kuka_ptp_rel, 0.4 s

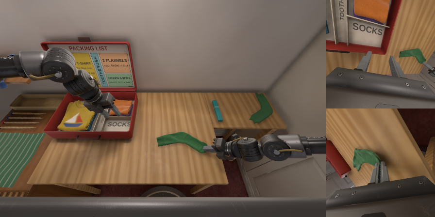R joints 65 60 -123 121 -3 -19 -33, 376 -227 27, 30 57 -77, -36 -68 -64, 3. L joints 99 45 -108 115 -62 3 -21, 483 242 192, 4 -24 -97, -1 -97 24, 50. Torso joints 753. Base. Head 0 52. Camera 125 0 692, 62 0 -79, 0 -100 0

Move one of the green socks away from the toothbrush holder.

R: PTP_REL {A1 -3.89, A2 0.94, A3 0.44, A4 2.44, A5 4.99, A6 -5.91, A7 0.13}
R: GRIP(4.9)
